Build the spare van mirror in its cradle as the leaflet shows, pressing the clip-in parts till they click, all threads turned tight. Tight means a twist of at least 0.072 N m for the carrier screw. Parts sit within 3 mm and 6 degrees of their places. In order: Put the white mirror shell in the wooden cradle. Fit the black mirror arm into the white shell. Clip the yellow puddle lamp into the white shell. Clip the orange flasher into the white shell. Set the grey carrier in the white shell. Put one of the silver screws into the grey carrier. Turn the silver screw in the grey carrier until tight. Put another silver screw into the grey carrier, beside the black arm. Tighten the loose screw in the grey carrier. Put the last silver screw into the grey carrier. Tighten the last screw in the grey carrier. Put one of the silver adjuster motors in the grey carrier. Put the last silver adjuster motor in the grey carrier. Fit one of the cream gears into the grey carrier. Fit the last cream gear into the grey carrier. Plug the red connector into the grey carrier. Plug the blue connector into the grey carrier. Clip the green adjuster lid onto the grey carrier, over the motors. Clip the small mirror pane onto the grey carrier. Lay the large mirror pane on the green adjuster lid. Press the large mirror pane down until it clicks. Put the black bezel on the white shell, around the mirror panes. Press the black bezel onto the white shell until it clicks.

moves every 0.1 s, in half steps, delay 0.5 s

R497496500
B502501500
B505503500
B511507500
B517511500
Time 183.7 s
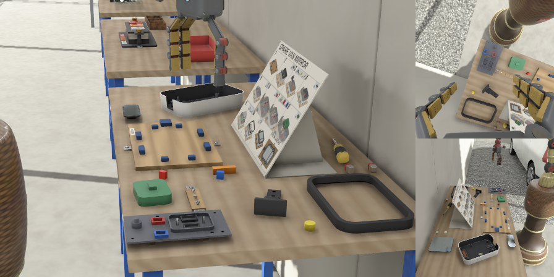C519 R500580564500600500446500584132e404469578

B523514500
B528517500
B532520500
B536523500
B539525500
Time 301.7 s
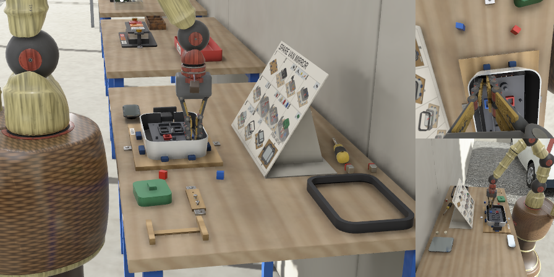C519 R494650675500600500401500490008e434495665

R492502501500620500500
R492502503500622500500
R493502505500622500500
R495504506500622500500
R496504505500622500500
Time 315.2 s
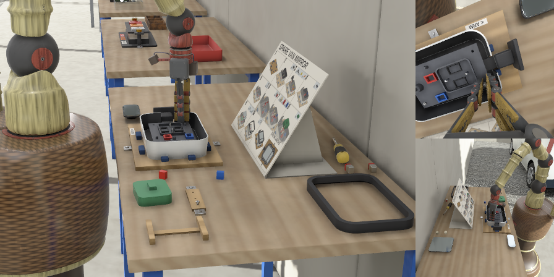C519 R483649722500600500512500599008e430497684

R500502500500550500500
R500500503500594500500
R502500504500620500500
R503502503500624500500
R504502501500626500500
R506502500500626500500
R504500498501626498500
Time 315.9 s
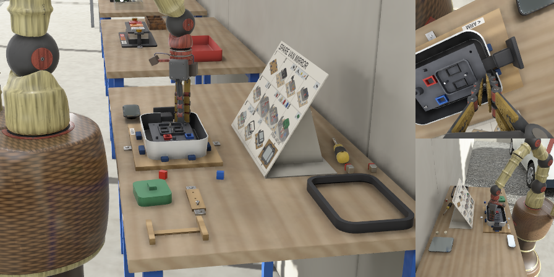C519 R483649723500600500533500594007e431497685

R505500497501618498505
R503500497501578498500
R500500497500532500500
R498500496
hold
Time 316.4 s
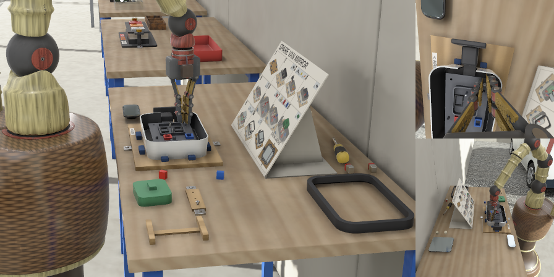C519 R485649724500600499599500514007e432498686

hold
R497500497502492501500
R495500496502452501500
R494498495500406500500
R491498495500380500500
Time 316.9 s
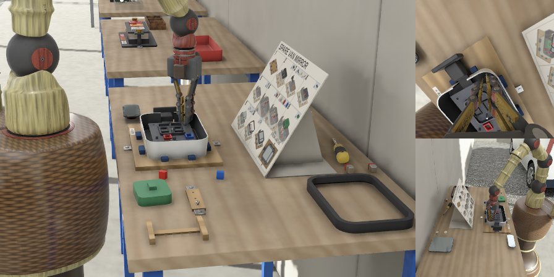C519 R486649724500600499595500469010e432498686

R490498494500374500500
R492498493500374500500
R495498493500374500500
R497498492500376500500
R497498492499384502494
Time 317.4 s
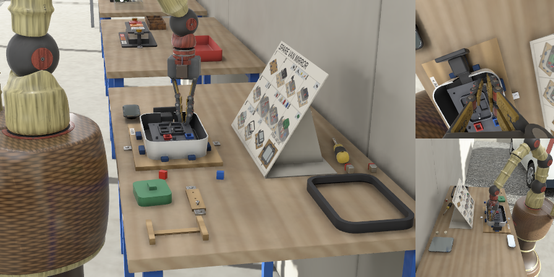C519 R485649724500600500597500522012e432498685

R498498493500424500500
R500496497500468500500
hold
hold
hold
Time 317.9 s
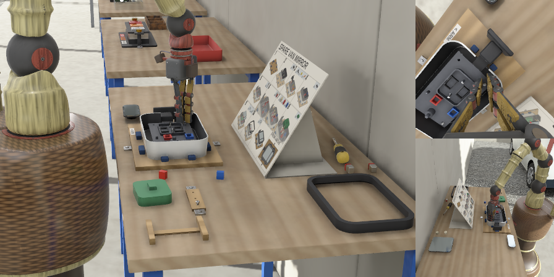C519 R484649722500600500535500594013e431497685

R500498497
hold
R500498497500508500497
R500498500500548500500
R502498501500594500500
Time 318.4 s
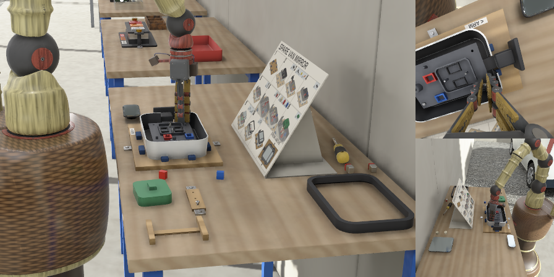C519 R483649722500600500512500599008e431497685

R503498503501620498500
R503498503501624498500
R504498501501624498500
R504498498502626501500
R505498497502626501500
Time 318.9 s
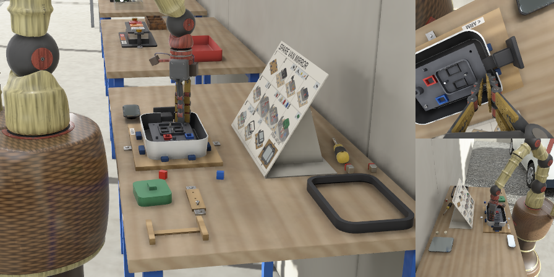C519 R484649723500600499533501594008e431498685

R505498497500616500505
R503498497500576497500
R500498497501532498500
hold
R500498497
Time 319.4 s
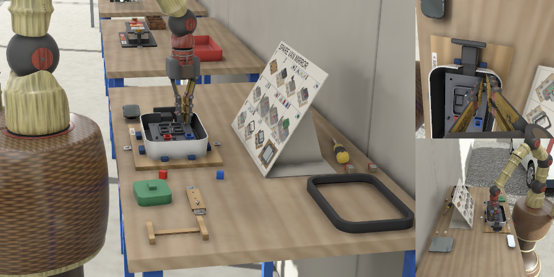C519 R485649723499600500600501503008e432498685

hold
R500498497500492500500
R497496497500450500500
R494496498500406500500
R493496496500380500500
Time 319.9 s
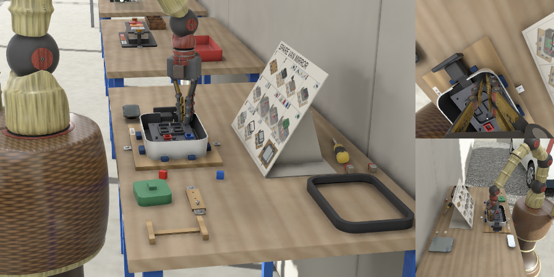C519 R485649723500600500595500469012e432498685

R493496496500376500500
R494496495500374500500
R494498495500374500500
R495498493500376500500
R497498492500384500494
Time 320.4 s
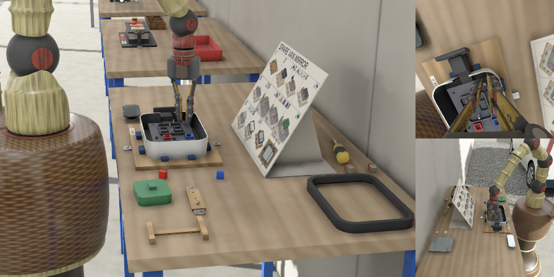C519 R485649723500600500599500512013e432498685

R498496493500424500500
R500498494500468500500
hold
hold
hold
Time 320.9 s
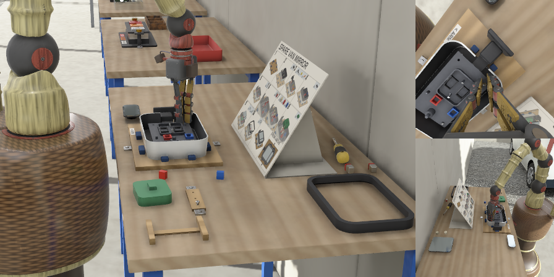C519 R483649722500600500526500597013e431497685

R500498497500500500497
hold
R498498499500508500500
R500498500500550500500
R500500503500594500500
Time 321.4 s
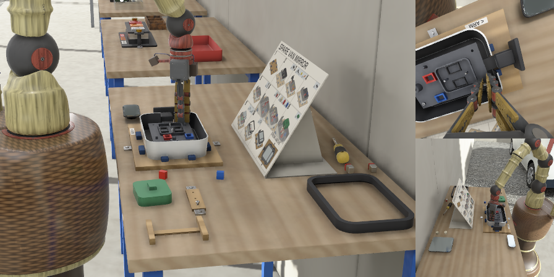C519 R483649722500600500512500599008e431497685

R503500503500620500500
R503500503501624498500
R504502501501624498500
R506502500501624498500
R507502498502626501500
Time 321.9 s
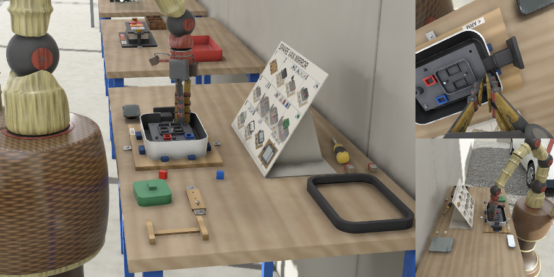C519 R484649722500600499534500594007e431498685

R505502497502618501505
R503504497500576500500
R500502497501532498500
R500502497
hold
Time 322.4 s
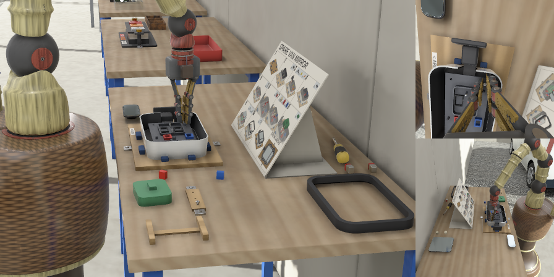C519 R485649723500600499599500514007e432498686

hold
R497500497500450500500
R494496498500402500500
R491496498500376500500
R491496495500374500500
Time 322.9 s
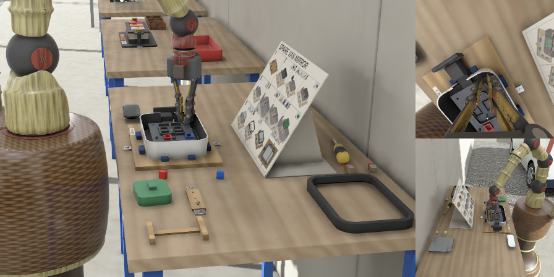C519 R486650723500600500595500469012e433498685

R492496493500374500500
R494496492500374500500
R497496492500374500500
R497498492500384500494
R498498493500424500500
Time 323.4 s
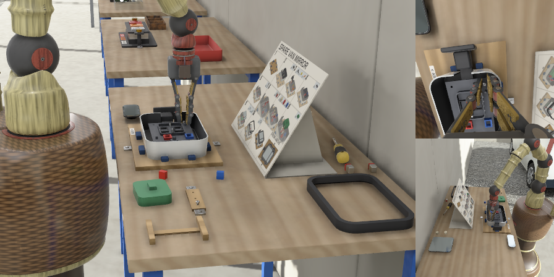C519 R485649724500600500594500533013e432498685

R498498496
hold
R500496497500500500500
hold
hold
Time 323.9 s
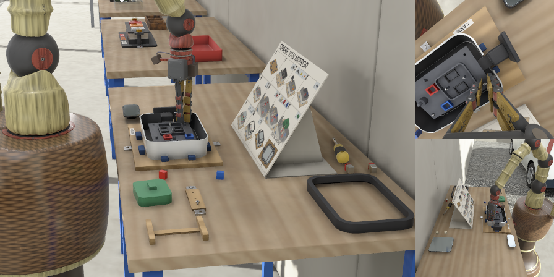C519 R483649722500600500518500598013e431497685

R498496499500500500497
R498496499500508500500
R500496500500548500500
R502498501500594500500
R503498503501620498500
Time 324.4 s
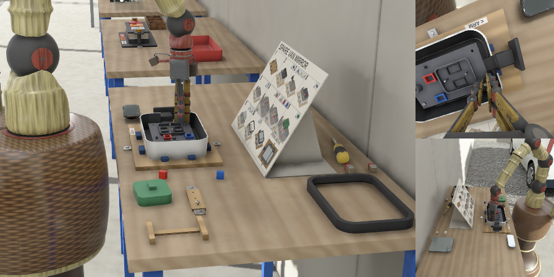C519 R483649722500600499512501599008e431497685

R503498503501624498500
R504498501501624498500
R506498500502624501500
R507498498502626501500
R505498497501618498505
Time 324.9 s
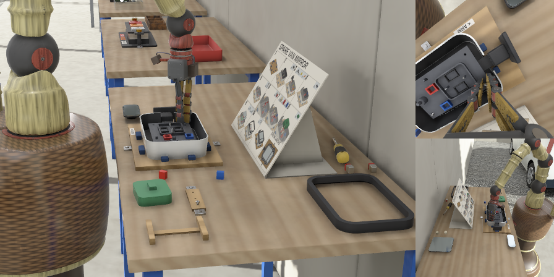C519 R484649723500600499553501585008e431498685

R503498497500576497500
R500498497500530500500
R500496497500506500500
hold
hold
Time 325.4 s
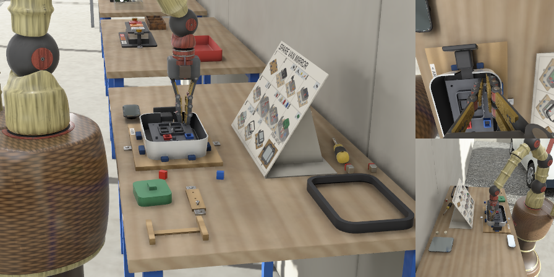C519 R485650723499600500600501492008e432498685

R498498496500490500500
R497496497500450500500
R494496498500406500500
R491496498500382500500
R493496496500376500500
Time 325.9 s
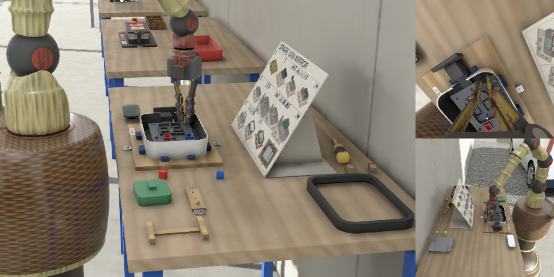C519 R486649723500600500595500469013e432498685

R494496495500374500500
R495496493500374500500
R497498492499376502500
R498498493499384502494
R500498494500424500500
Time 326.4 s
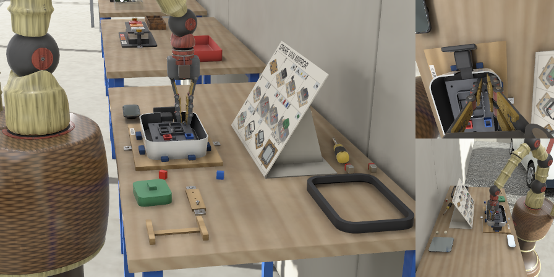C519 R484649723500600500594500533013e431498685

R498498496
hold
R498496499500500500500
R500496497
hold
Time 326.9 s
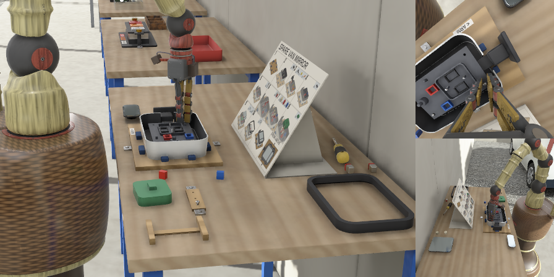C519 R484649722500600499518501598013e431497685

hold
R500496497500508500497
R500496500500548500500
R500498503502594501500
R503498503503618500500
